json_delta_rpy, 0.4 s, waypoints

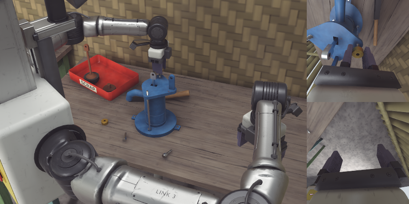R 461 -401 357, 0 0 -100, 0 -100 0, 94. L 622 217 240, -1 0 -100, 85 52 -1, 29. Base. Camera -169 -809 1083, 47 63 -62, 79 -62 -4

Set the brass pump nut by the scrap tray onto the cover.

{"right": {"position": {"x": 0.0, "y": 0.1, "z": 0.0}}, "left": {"position": {"x": -0.3, "y": 0.2, "z": -7.2}, "grip": 0.20}, "base": {"forward": -0.1, "left": 0.0, "turn_left": 0.0}}
